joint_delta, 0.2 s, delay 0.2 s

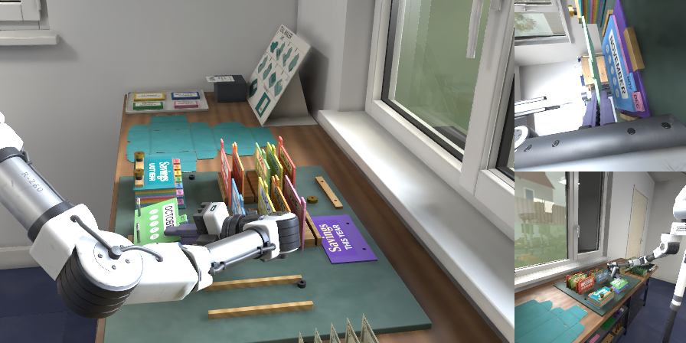R joints 49 57 -97 84 130 -106 -22, 564 113 71, -83 50 -23, 27 1 -96, 3. Torso joints 671. Base. Camera 540 -859 627, 17 90 -40, 98 -18 2

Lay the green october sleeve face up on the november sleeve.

R500500500500499500500540
